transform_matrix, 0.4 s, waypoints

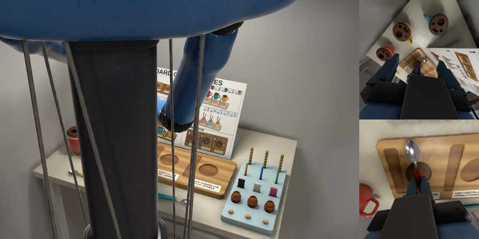R 501 -21 64, 0 -1 -100, -37 -93 1, 13. L 680 28 278, 0 0 -100, 16 -99 0, 94. Base. Camera -654 -24 843, 85 -13 -51, -14 -99 3
right matrix: 0.928 -0.373 -0.004 0.501 -0.373 -0.928 -0.009 -0.021 -0.001 0.010 -1.000 0.064; gripper: 0.013
left matrix: 0.987 0.159 -0.001 0.680 0.159 -0.987 0.002 0.028 -0.001 -0.002 -1.000 0.278; gripper: 0.094
base: 0.000 0.000 0.000

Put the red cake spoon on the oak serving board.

right matrix: 0.871 -0.491 -0.005 0.517 -0.491 -0.871 -0.004 0.040 -0.002 0.005 -1.000 0.051; gripper: 0.009
